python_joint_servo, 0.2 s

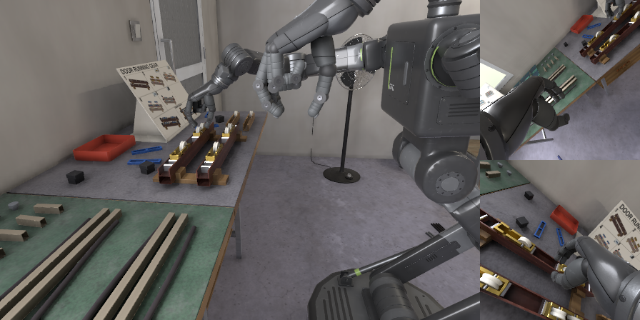R joints 82 19 -74 81 42 -78 59, 627 -49 954, 8 1 -100, 100 1 8, 24, tips 15 27 124, 24 66 125, 6 66 125, -10 40 66, -22 39 59. L joints 56 103 -26 122 102 -72 17, 351 399 1105, 0 -1 -100, -98 18 0, 33, tips 15 -23 124, 24 -71 125, 6 -71 125, -10 -40 66, -22 -39 60. Torso joints 267. Base. Camera 364 809 1196, 15 -91 -38, -99 -15 -3
right.servo_j([1.439, 0.340, -1.292, 1.422, 0.741, -1.362, 1.037])
right.gripper.move(0.024)
right.move_thumb(0.015, 0.027, 0.124)
right.move_index(0.024, 0.066, 0.125)
right.move_middle(0.006, 0.066, 0.125)
right.move_ring(-0.010, 0.040, 0.066)
right.move_little(-0.022, 0.039, 0.059)
left.servo_j([0.981, 1.802, -0.461, 2.127, 1.777, -1.258, 0.290])
left.gripper.move(0.033)
left.move_thumb(0.015, -0.023, 0.124)
left.move_index(0.024, -0.071, 0.125)
left.move_middle(0.006, -0.071, 0.125)
left.move_ring(-0.010, -0.040, 0.066)
left.move_little(-0.022, -0.039, 0.060)
torso.move(0.267)
base.move(0.000, 0.000, 0.000)

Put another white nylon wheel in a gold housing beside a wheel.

right.servo_j([1.416, 0.515, -1.273, 1.577, 0.787, -1.368, 1.009])
right.move_thumb(0.015, 0.028, 0.124)
right.move_little(-0.021, 0.040, 0.059)
left.servo_j([0.982, 1.804, -0.463, 2.126, 1.778, -1.257, 0.288])
left.gripper.move(0.034)
left.move_thumb(0.015, -0.022, 0.124)
left.move_middle(0.006, -0.072, 0.125)
left.move_little(-0.021, -0.039, 0.060)
